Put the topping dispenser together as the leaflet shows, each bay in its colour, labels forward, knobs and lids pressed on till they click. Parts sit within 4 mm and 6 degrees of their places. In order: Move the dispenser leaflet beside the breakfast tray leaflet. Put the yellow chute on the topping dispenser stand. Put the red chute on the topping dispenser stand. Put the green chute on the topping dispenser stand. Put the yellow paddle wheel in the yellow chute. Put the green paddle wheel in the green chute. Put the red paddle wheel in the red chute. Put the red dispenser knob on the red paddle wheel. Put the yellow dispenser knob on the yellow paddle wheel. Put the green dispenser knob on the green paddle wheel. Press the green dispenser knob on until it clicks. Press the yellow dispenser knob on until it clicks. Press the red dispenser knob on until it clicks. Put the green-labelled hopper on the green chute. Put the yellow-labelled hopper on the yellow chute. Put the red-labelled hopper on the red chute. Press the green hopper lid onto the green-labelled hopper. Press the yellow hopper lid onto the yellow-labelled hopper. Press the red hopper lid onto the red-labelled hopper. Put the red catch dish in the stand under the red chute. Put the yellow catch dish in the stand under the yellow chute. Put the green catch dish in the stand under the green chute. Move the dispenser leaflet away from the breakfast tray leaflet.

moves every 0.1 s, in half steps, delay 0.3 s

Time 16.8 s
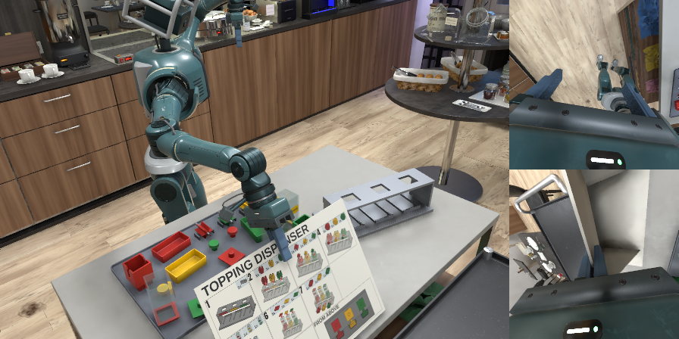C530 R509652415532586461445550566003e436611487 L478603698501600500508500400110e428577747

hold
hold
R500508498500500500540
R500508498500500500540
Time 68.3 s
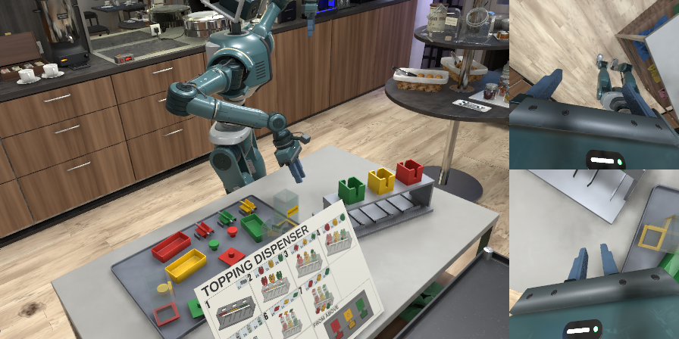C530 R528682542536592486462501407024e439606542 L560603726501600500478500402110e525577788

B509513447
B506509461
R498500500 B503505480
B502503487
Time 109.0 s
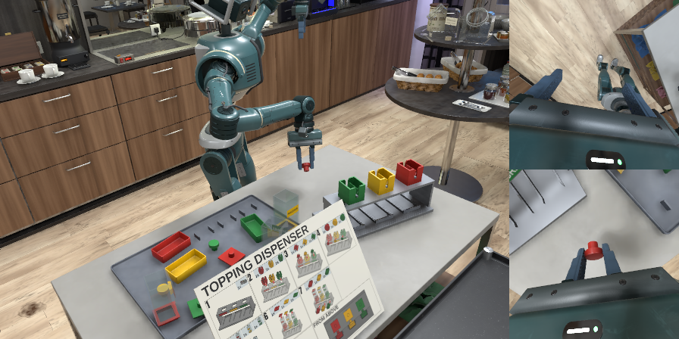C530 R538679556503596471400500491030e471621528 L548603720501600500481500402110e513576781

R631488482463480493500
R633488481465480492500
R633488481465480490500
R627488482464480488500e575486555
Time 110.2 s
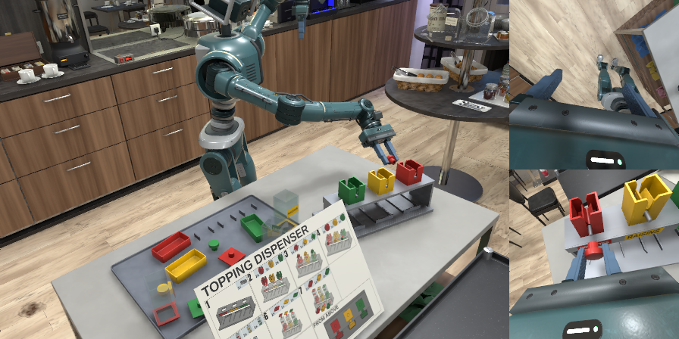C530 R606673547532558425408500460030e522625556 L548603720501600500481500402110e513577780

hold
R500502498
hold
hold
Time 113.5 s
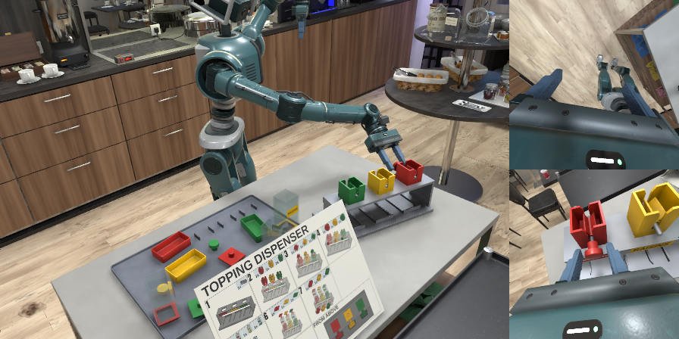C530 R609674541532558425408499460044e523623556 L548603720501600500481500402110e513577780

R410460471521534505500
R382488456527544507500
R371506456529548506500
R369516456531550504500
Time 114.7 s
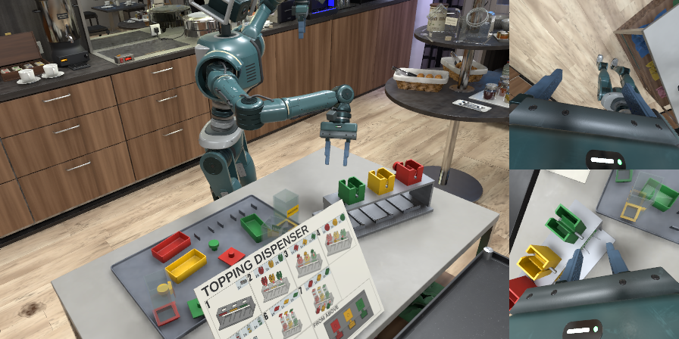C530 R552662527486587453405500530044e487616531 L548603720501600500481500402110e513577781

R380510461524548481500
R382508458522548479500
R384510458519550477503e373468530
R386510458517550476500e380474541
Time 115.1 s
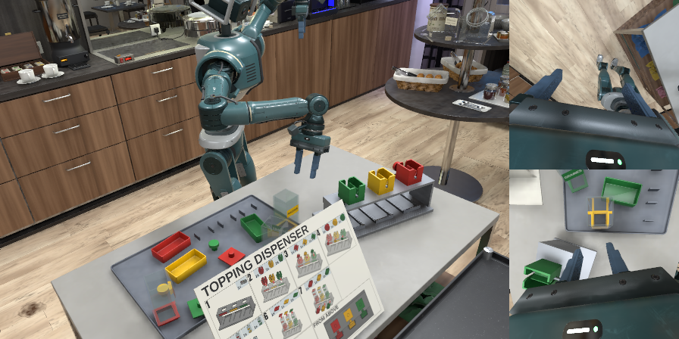C530 R526664518482596478421500562044e461612527 L548603720501600500481500402110e513577781

R388514458515548474500e385480551
R392530457511544476500e402484553
R404550462509540477500e427492545
R430568471506530483500e452502532
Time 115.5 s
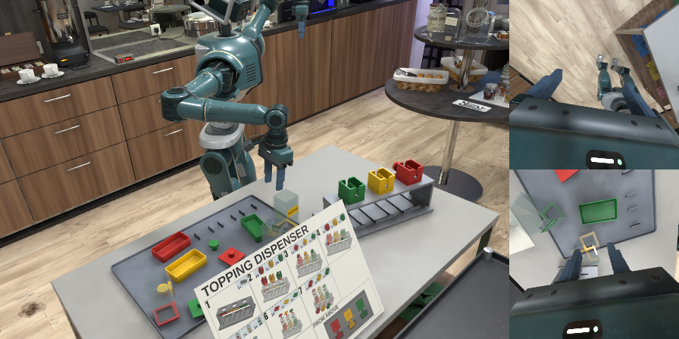C530 R503667509494600497448500585047e434605532 L548603720501600500481500402110e513577781

R455578481503518490500
R481574490501508496500
R491560495500504498500
R498540500
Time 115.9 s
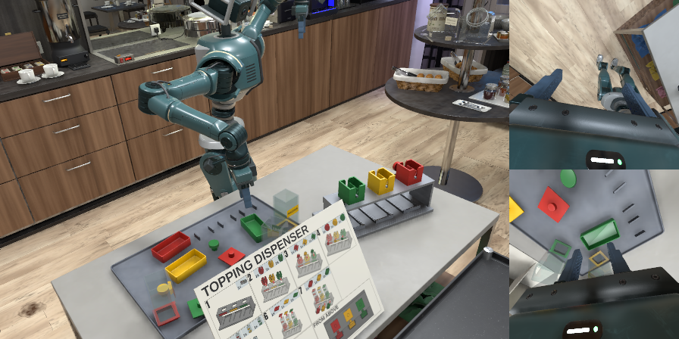C530 R483676501510599504474499597047e418604541 L548603720501600500481500402110e513577780

R500526500
R500512500
R500504500
R500500500
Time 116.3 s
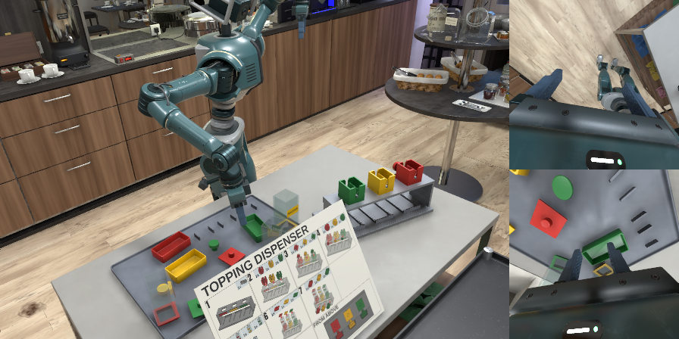C530 R481689500513599504478499598047e419605541 L548603720501600500481500402110e513577781

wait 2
B497496500
B491489500
B484481500
B479474501
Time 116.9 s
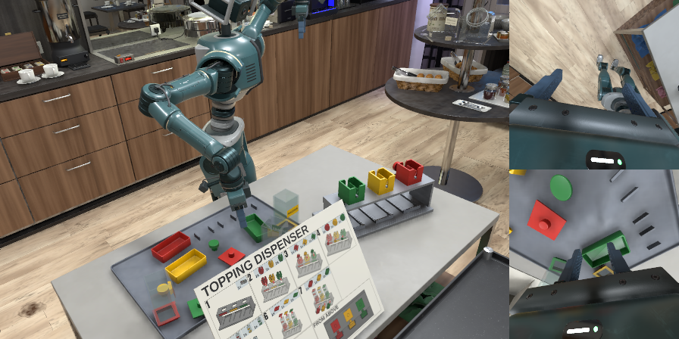C530 R481690500513599504478499598047e419605540 L548603720501600500481500402110e513577781

B475469501
B473467501
B473467500
B475469501
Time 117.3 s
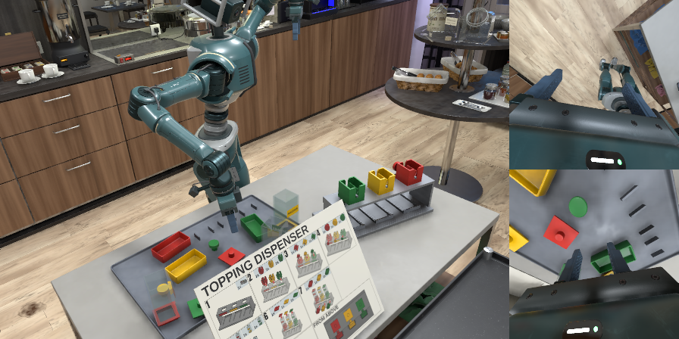C530 R473690493513599503478499598047e413605535 L540603713501600500482500402110e506577775

B478473501
B483479501
B489487500
hold
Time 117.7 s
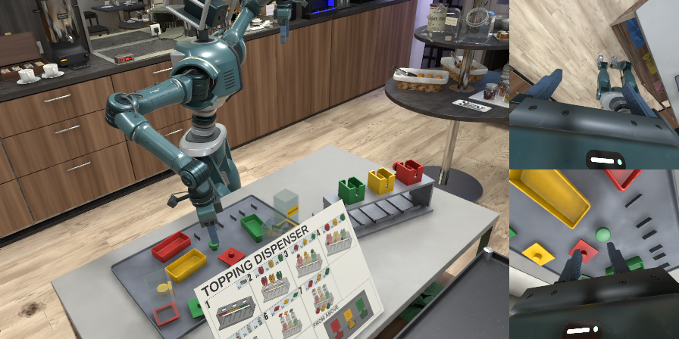C530 R460690482513599504478499597047e400605523 L526603702501600500482500402110e493577764

hold
hold
hold
hold
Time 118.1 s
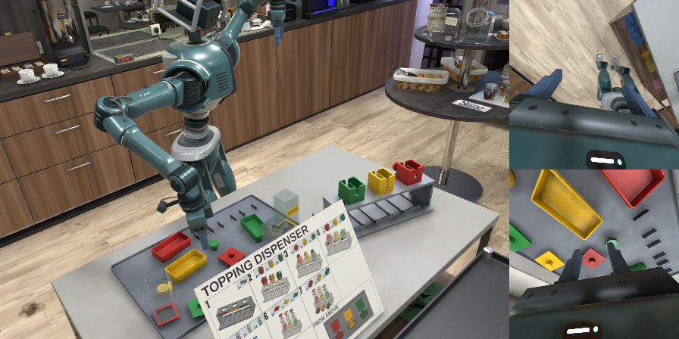C530 R455691478513599504478499597047e393605518 L522603698501600500482500402110e486577758

hold
hold
R498500498500502500500
R486500484501508494500
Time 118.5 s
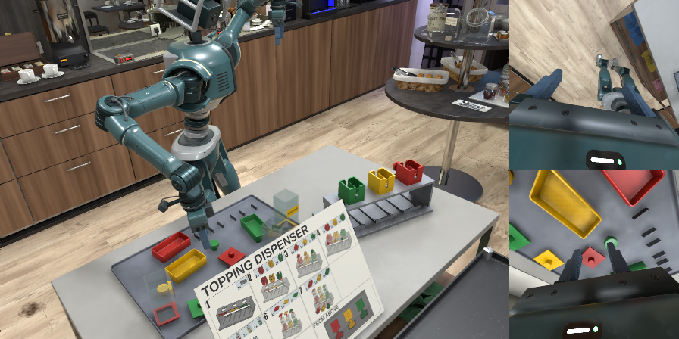C530 R455690478513599504478499597047e394605518 L522603699501600500482500402110e487577759

R469498464502518488500
R452498440502530482500
R438498423501540476500e474526517
R430496412498546472500e476532517
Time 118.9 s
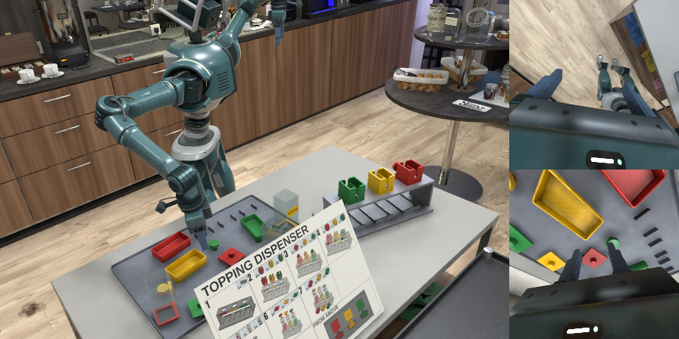C530 R453690476516599504481499598047e393605518 L522603699501600500482500402110e486577759

R428496408497546472500e484540514
R431498414495542474500
R442502427495536478500
R459514449496526484500
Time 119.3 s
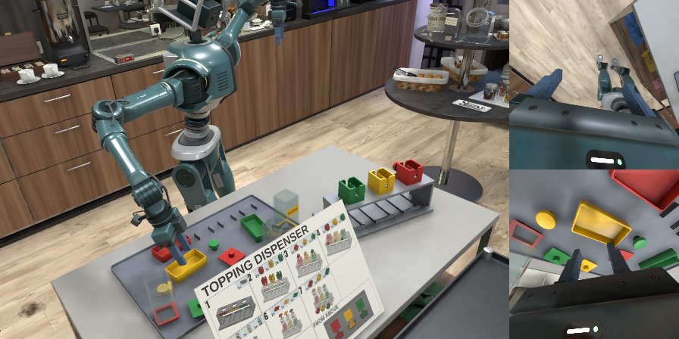C530 R441690460533594497510499599047e389609522 L522603699501600500482500402110e486576759

R476524467497518490500
R488524483
R495518493
R500512498
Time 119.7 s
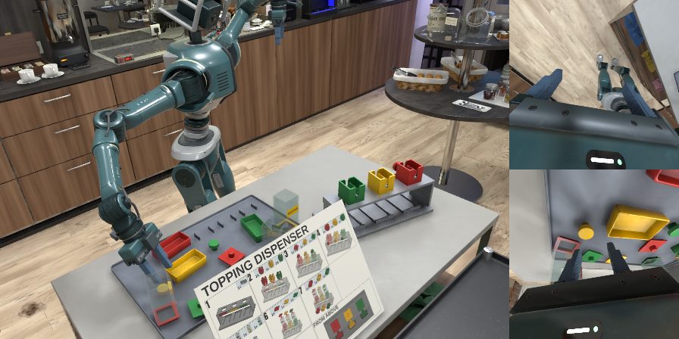C530 R431691446544589486533498595047e388617522 L522603699501600500482500402110e486577759

R500508500
hold
R500502500
R500502500
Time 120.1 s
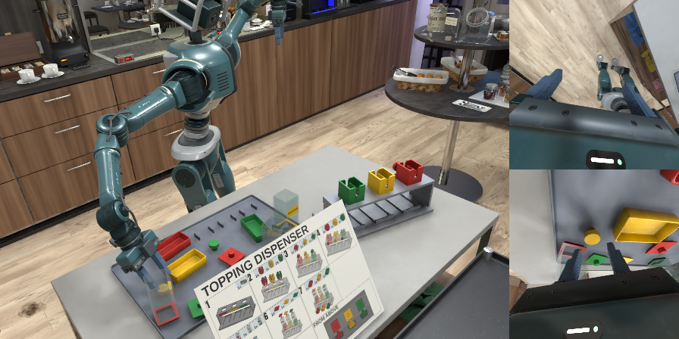C530 R430695444545588485535499594047e390620522 L522603699501600500482500402110e486577759

hold
hold
hold
R502516500498502500500
R502532500
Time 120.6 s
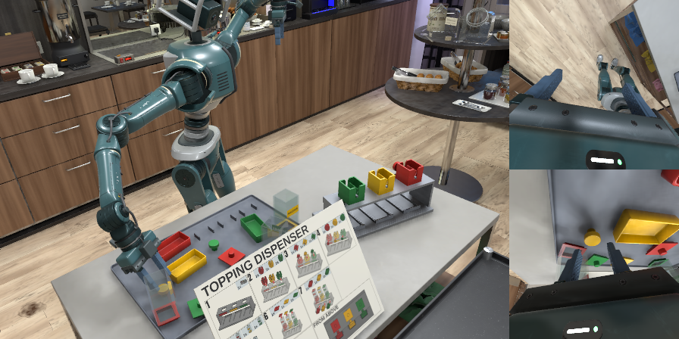C530 R430695444544588485535499594047e390620521 L522603699501600500482500402110e486577759

R502536500
R500530500
R500522500
R500514500
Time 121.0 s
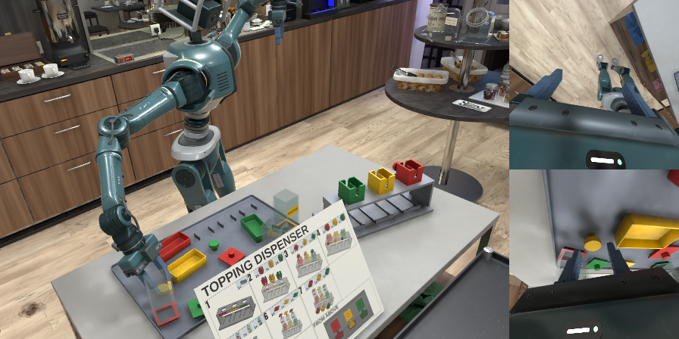C530 R430699444544588484536500593047e390622521 L522603699501600500482500402110e486577759

hold
hold
R500500500500500500460
R500500500500500500460
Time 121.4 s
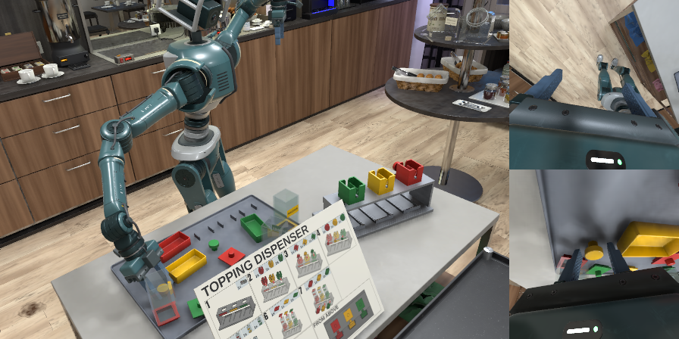C530 R430704444544588483536500593047e392624521 L522603699501600500482500402110e486577759

R500500500500500500460
R500500500500500500464
hold
hold
hold
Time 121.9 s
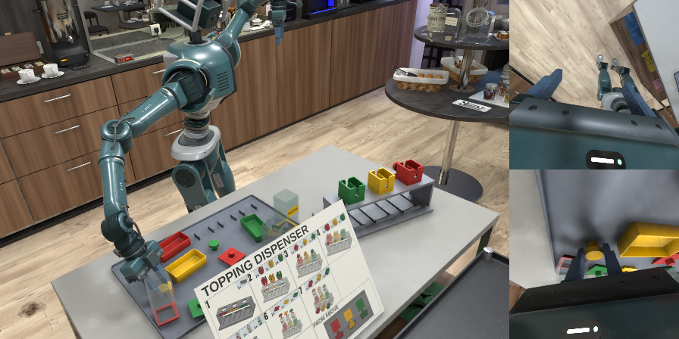C530 R430704444544588483536500593031e392624521 L522603699501600500482500402110e486577759

hold
R502476502
R506452503500498502500e485474506
R518436512503492506500
R533434524503484510500
R560440543506472517500
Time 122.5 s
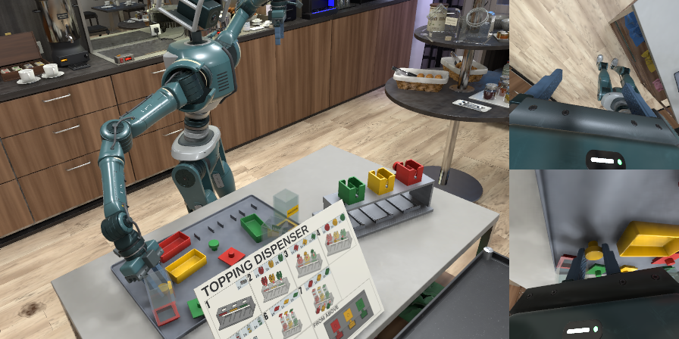C530 R430702444544588483536500593029e391623521 L522603698501600500482500402110e486577759

R584450560507460523500e514450484
R598458570506454530500e528458480
R600460570504454530500e537464475
R600462570502454530500e547474470
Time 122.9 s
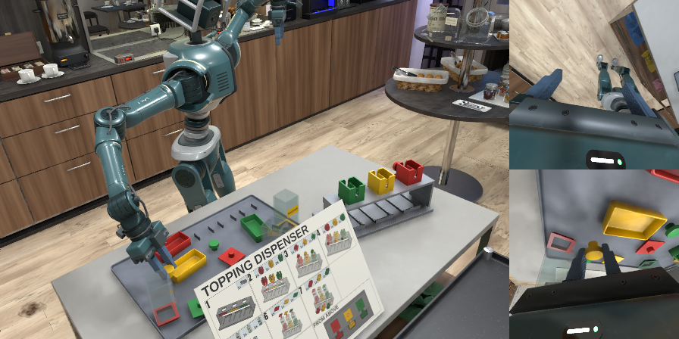C530 R437689449539592490525500597029e389613521 L522603699501600500482500402110e486577759

R600462570498452531500e551490469
R599460566494454531500
R599460566494454531500
R599460566492454529500
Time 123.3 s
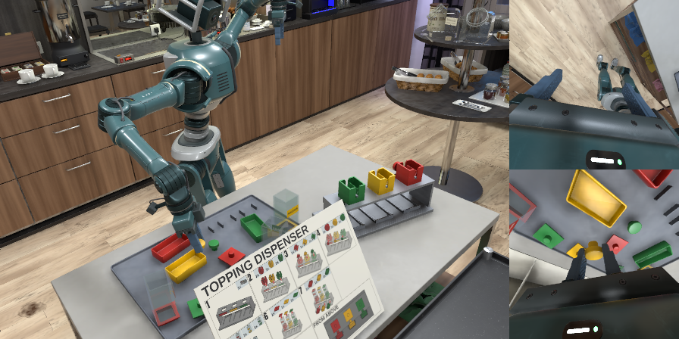C530 R457681464519598502492499600029e397606516 L522603699501600500482500402110e486577759

R599460564487454528500
R601462562485452526500
R603464562483452526500
R604470561481452527500
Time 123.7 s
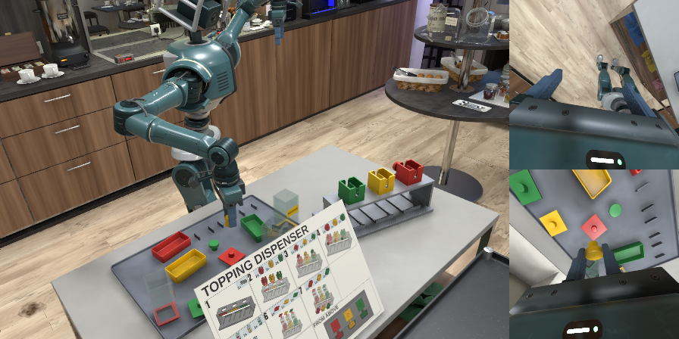C530 R477672479497600499459499591029e410606509 L522603699501600500482500402110e486577759

R607474563477452525500
R609482563474452521500e626520504
R611488563474450517500e627514516
R612492560472452516500e622512527
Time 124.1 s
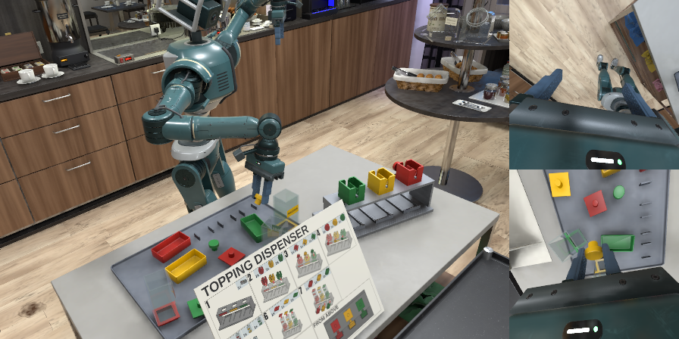C530 R498665492481597482431499572029e433611505 L522603699501600500482500402110e486577759

R613496562471452514500e622502537
R615496564469450512500e614480544
R617494562467450508500e605474551
R619492562466450504500e600486560
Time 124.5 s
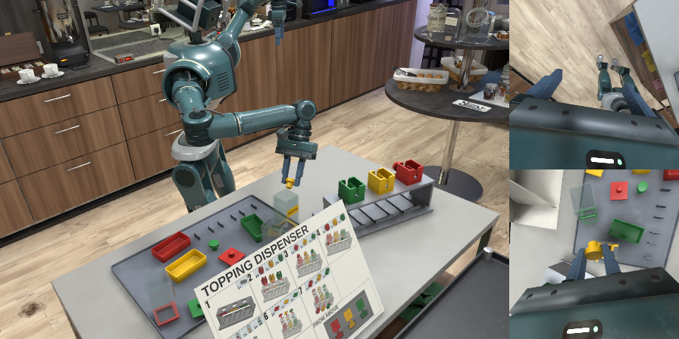C530 R520661505479588457410500544029e459615508 L522603699501600500482500402110e486577759

R619494564468450502500e589496563
R621496565468450500500e581496566
R621496567467450496500e573484571
R619500566469450494500e568490572
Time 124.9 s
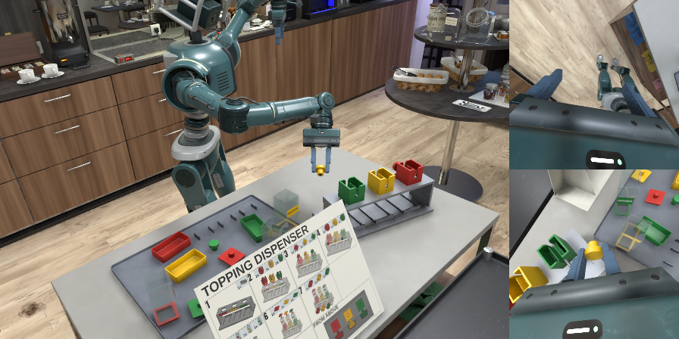C530 R544660518493574433400500510029e482612519 L522603699501600500482500402110e486576759

R611510563471454492500e555500568
R576544543481468492500
R541570519491484495500
R517572492498494498500
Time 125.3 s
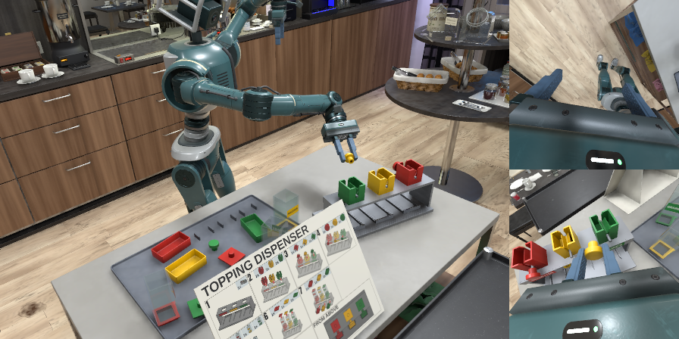C530 R569659532521556420403499475029e498610534 L522603699501600500482500402110e486576759

R510552481
R505528479
R504514485
R503506490
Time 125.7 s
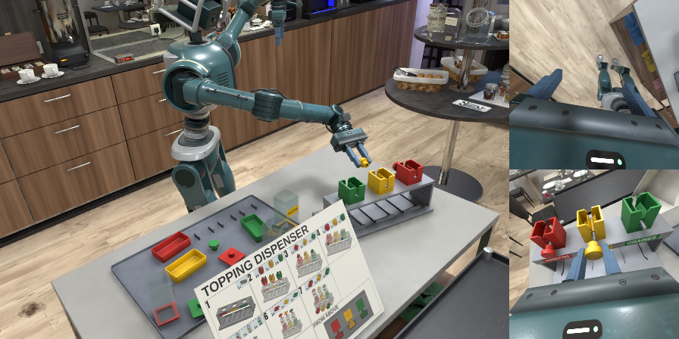C530 R580670537535547419408500461029e504616543 L522603699501600500482500402110e486577759

R501504494
R501502496
hold
hold
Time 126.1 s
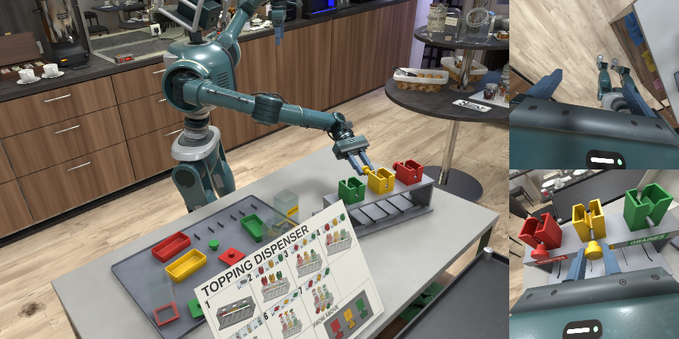C530 R581674534535547419408500460029e503618543 L522603699501600500482500402110e486577759

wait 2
R501500492502498500500
R504502485
R505500479
R506500483
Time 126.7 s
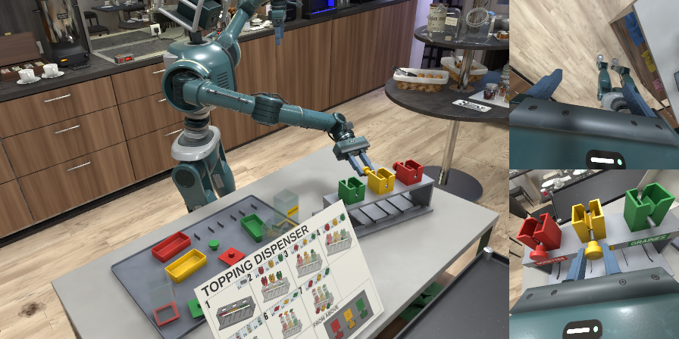C530 R582674534535547419408500460029e503618542 L522603699501600500482500402110e486577759

R505500489
hold
hold
hold
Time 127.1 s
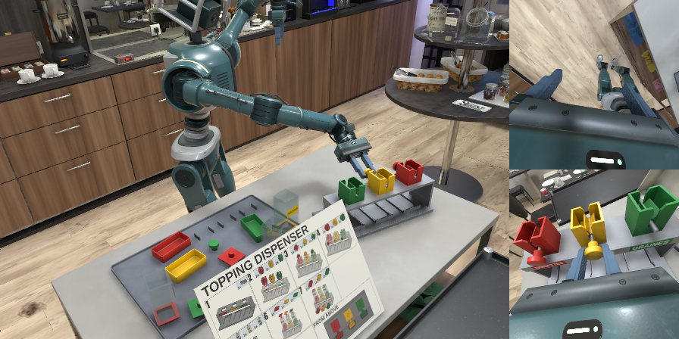C530 R583674530536548420409500460029e502618541 L522603699501600500482500402110e486577759

R501500496
R505500491
R505500489
R503500494
R500500500
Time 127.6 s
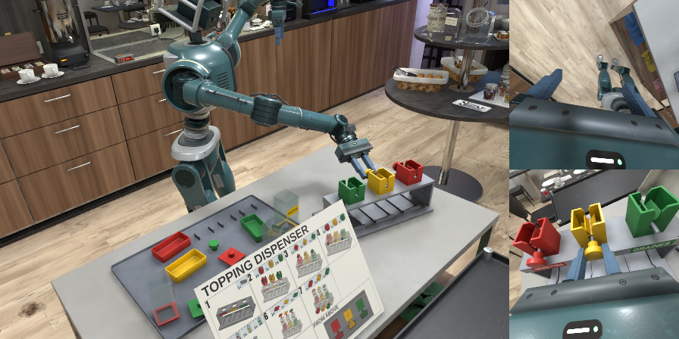C530 R583674530536548420409500460029e502618541 L522603699501600500482500402110e486577759

R497500504
hold
hold
hold
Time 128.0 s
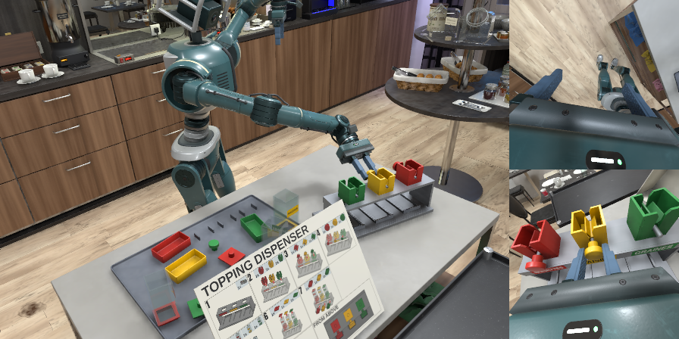C530 R584674528536548420409500460029e502619541 L522603699501600500482500402110e486577759

R500500500500498500515
hold
R500500500500500500500
hold
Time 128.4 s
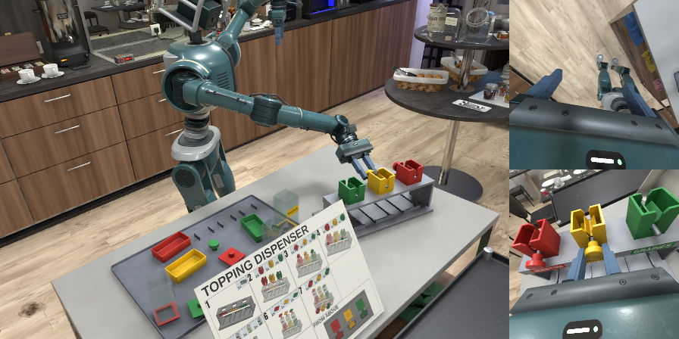C530 R583674529536548420409500460029e502619541 L522603699501600500482500402110e486577759

R500498502
R494488517
R488470532
R486442532
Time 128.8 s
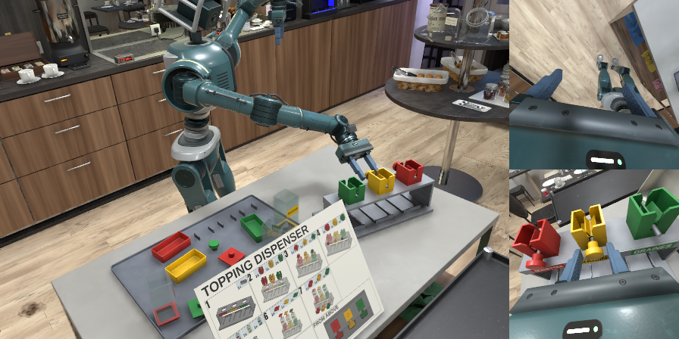C530 R583674529536548420409500459044e502618541 L522603699501600500482500402110e486577759

R480424521504502501500
R451432496517506508500
R418456472530510512500
R394482455540512515500
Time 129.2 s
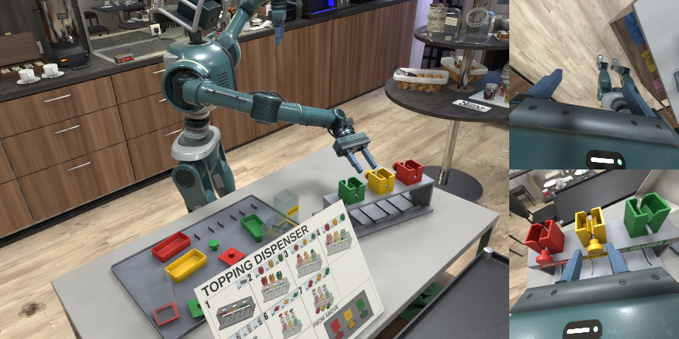C530 R581668534536548420409500459044e502615540 L522603699501600500482500402110e486577759

R381502452546514516500e402482412
R377510455548516516500e395488420
R378510457548516516500
R378510457550514514500
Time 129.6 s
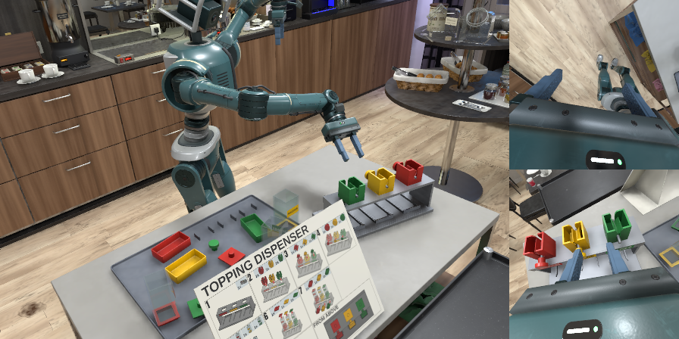C530 R567658530528564428407501464044e491608526 L522603699501600500482500402110e486577759

R377510455550514514500
R380514457550516512500
R380518459550516512500
R382522460550514510500
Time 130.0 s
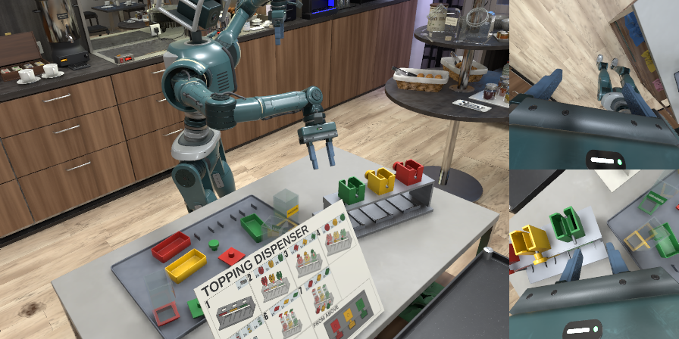C530 R542659520514587452403501474044e468607511 L522603699501600500482500402110e486577759

R384526460549514506500
R386534460547514506500
R388538462547514504500
R390540461547514504500
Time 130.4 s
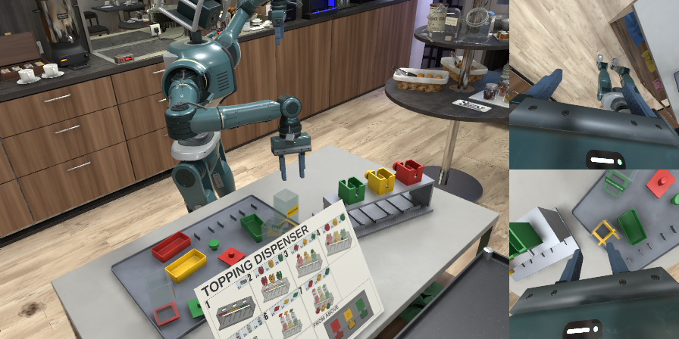C530 R517663512503599485401500484044e442609505 L522603699501600500482500402110e486577759

R390538461547514502500e428506517
R393538463547512502500e441510515 Le500504500
R391538463546512500500
R395538463546512498500
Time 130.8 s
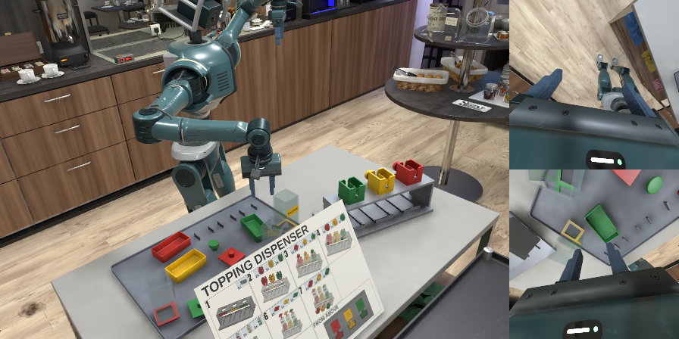C530 R494670503499598519400500494044e420610506 L522603699501600500482500402110e486577759

R401540464542512499500
R420548472534510498500
R445556479524506499500
R468556486514504500500
